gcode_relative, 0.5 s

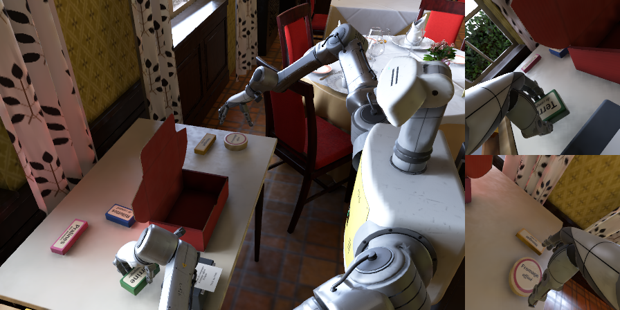R 559 -661 115, 0 0 -100, 100 -1 0, 104, tips 9 -10 133, 25 112 135, 7 113 135, -11 113 131. L 656 74 60, 0 0 -100, -94 34 0, 52, tips 13 -17 134, 25 -84 135, 6 -85 135, -11 -85 131. Camera 241 650 953, 20 -78 -60, -97 -24 -1

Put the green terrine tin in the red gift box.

T1 G91 G1 X-0.1 Y-0.3 Z-0.1
T2 G91 G1 X-40.7 Y-74.2 Z61.8 A0.0 B0.1 C7.0 S36.8
T2 M100 (thumb) -0.5 1.1 1.0
T2 M100 (index) 0.2 -0.5 1.0
